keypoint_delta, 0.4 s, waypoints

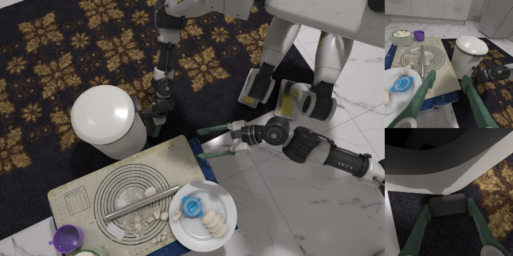R -191 1281 417, -31 94 -11, -33 0 94, 94. L 49 879 220, -85 52 -3, -4 0 100, 70. Camera 1330, 1 95 30, 100 -1 0

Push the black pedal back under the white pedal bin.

R438501478507497470489499527 L500500500
